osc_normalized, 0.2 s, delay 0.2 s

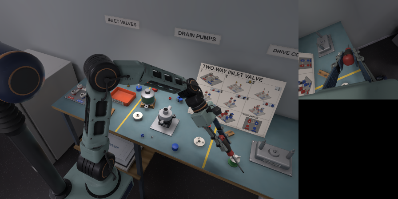R 342 -414 172, -13 -69 -71, -98 17 1, 30. Base. Camera -224 -368 868, 65 35 -68, 45 -89 -2

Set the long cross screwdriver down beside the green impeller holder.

[-0.001, 0.000, -0.004, 0.000, 0.000, 0.000, 1.00, 0.000, 0.000, 0.000]
